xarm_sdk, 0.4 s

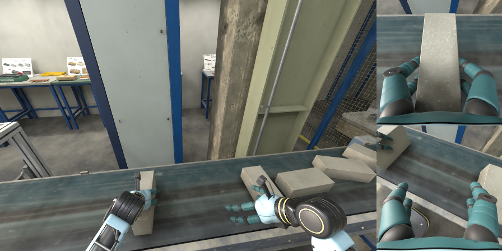R 455 -189 510, 58 40 -71, 56 -83 0, 112, tips 19 -66 131, 19 66 131, -19 66 131, -19 -66 131. L 537 181 421, 65 8 -76, 12 -99 0, 58, tips 18 37 131, 19 -37 131, -19 -37 131, -19 37 131. Base. Head 0 31. Camera 151 2 1002, 85 0 -53, 0 -100 0
right.set_servo_cartesian([455.3, -189.2, 509.7, -179.9, -44.6, 34.2])
right.set_gripper_position(850)
right.move_thumb(18.6, -66.0, 131.1)
right.move_index(18.6, 65.9, 131.1)
right.move_middle(-18.6, 66.0, 131.1)
right.move_ring(-18.6, -65.9, 131.1)
left.set_servo_cartesian([536.8, 180.9, 421.2, 179.9, -40.9, 6.7])
left.set_gripper_position(444)
left.move_thumb(18.3, 37.4, 130.8)
left.move_index(18.6, -37.1, 131.3)
left.move_middle(-18.6, -37.3, 131.0)
left.move_ring(-18.6, 37.2, 131.0)
base.move(0.0, 0.0, 0.0)
head.move(-0.1, 31.4)

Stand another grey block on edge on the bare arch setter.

right.set_servo_cartesian([450.6, -190.7, 511.3, -180.0, -44.8, 34.3])
right.move_thumb(18.6, -65.8, 131.2)
right.move_index(18.6, 65.7, 131.2)
right.move_middle(-18.6, 65.7, 131.2)
right.move_ring(-18.6, -65.7, 131.2)
left.set_servo_cartesian([525.9, 212.5, 506.7, 179.4, -41.9, 12.6])
left.set_gripper_position(333)
left.move_thumb(18.7, 11.8, 124.9)
left.move_index(18.6, 3.5, 118.1)
left.move_middle(-18.6, 3.4, 118.0)
left.move_ring(-18.6, -2.4, 118.2)
